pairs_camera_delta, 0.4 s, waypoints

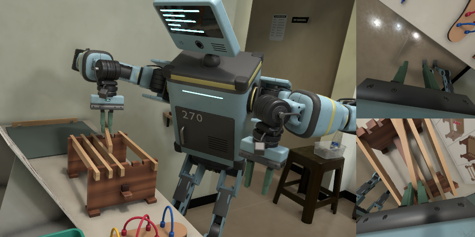R -254 38 1059, -6 99 15, -95 -1 -32, 11. L 207 179 794, -11 96 27, -77 -25 58, 39. Base. Camera 546, 10 -96 -27

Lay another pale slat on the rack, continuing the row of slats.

R: position x=+40 y=+30 z=-29 rotation rx=+1.1 ry=-12.8 rz=-3.8 grip=-11 | L: position x=+0 y=+0 z=+0 | base forward=+0 left=+0 turn_left=+0.0
